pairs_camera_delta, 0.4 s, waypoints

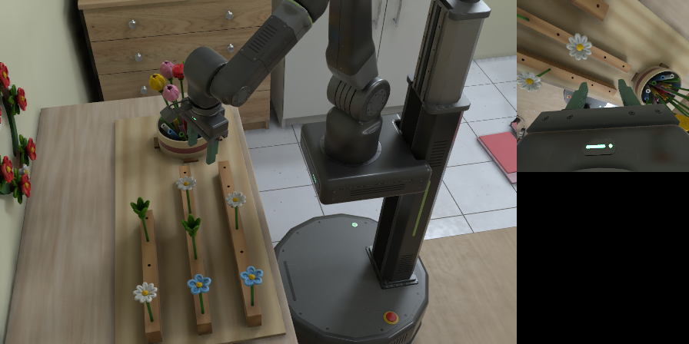R -127 -51 1271, -12 66 74, -65 -62 45, 57. Base. Camera 1030, 0 -72 -69

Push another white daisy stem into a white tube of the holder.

position x=-30 y=+49 z=-42 rotation rx=-3.7 ry=+2.2 rz=-7.8 | base forward=+0 left=+0 turn_left=+0.0
